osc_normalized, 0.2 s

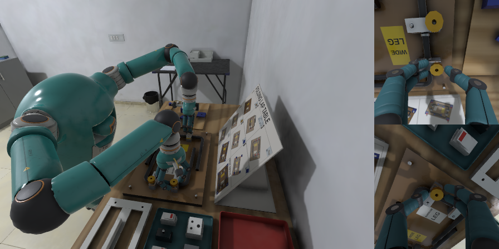R 507 -197 63, 0 0 -100, -81 -59 0, 31, tips 0 -25 145, 12 23 146, -12 23 147. L 504 124 64, 0 0 -100, 9 100 0, 30, tips 0 24 146, 12 -23 146, -12 -24 147. Base. Camera 647 -591 563, -18 82 -55, 98 19 -4

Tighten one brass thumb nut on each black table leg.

[0.000, 0.001, 0.003, 0.000, 0.002, 0.223, 0.51, 0.000, 0.000, 0.000, 0.000, 0.000, 0.000, 0.000, 0.000, 0.000, 0.002, -0.003, 0.001, 0.002, 0.000, 0.222, 0.52, 0.000, 0.000, 0.000, 0.000, 0.000, 0.000, 0.000, 0.000, 0.000, 0.000, 0.000, 0.000]
